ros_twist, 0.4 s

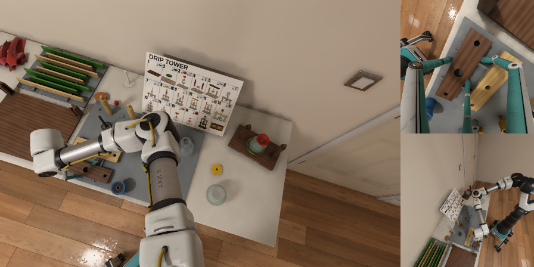R 566 -159 27, 0 0 -100, 49 -87 0, 77, tips 0 -48 200, 39 23 199, -36 21 200. Base. Camera 124 -294 1001, 20 -33 -92, -69 -72 10

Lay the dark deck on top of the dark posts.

twist: {linear: {x: 0.000, y: -0.002, z: 0.041}, angular: {x: 0.00, y: 0.00, z: 0.00}}
gripper: {position: 0.050}
thumb: {thumb_x: 0.000, thumb_y: 0.032, thumb_z: -0.005}
index: {index_x: -0.032, index_y: -0.023, index_z: -0.006}
middle: {middle_x: 0.033, middle_y: -0.022, middle_z: -0.007}
cmd_vel: {linear: {x: 0.000, y: 0.000}, angular: {z: 0.000}}
